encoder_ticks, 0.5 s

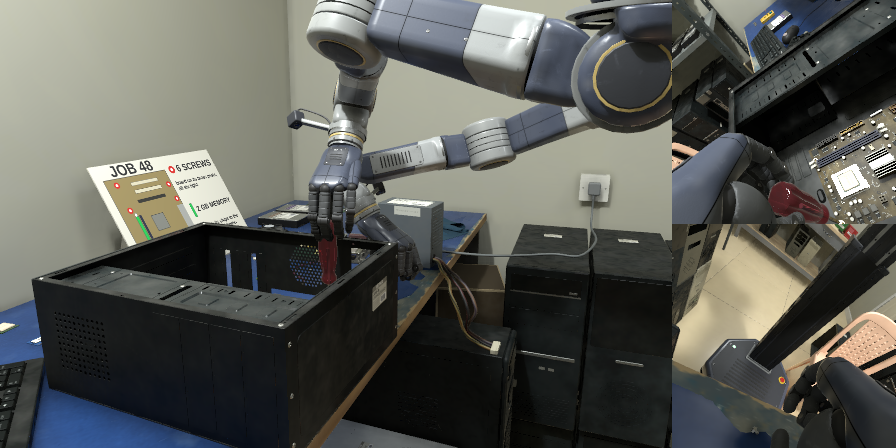R joints 2 69 -80 36 90 -109 -144, 483 -74 51, 0 0 -100, -100 2 0, 8, tips 18 31 106, 18 64 108, 6 44 74, -10 41 66, -21 39 60. L joints 6 103 -113 67 99 -105 161, 514 115 195, 4 -6 -100, 25 -97 7, 24, tips 16 -28 124, 22 -67 125, 4 -66 125, -13 -62 121, -28 -64 109. Torso joints 664. Base. Camera 33 822 411, 53 -81 -24, -84 -55 -2
2074,2829,1143,2456,3076,809,413,8,18,31,106,18,64,108,6,44,74,-10,41,66,-21,39,60,2119,3218,757,2813,3176,852,3874,24,16,-28,124,22,-67,125,4,-66,125,-13,-62,121,-28,-64,109,664,0,0,2048

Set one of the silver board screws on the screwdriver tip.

2074,2829,1143,2456,3076,809,414,9,18,30,107,18,63,108,6,44,74,-10,41,66,-21,39,59,2117,3211,755,2810,3171,856,3875,9,20,-57,113,20,-45,117,5,-57,121,-13,-62,121,-27,-64,109,664,0,0,2048
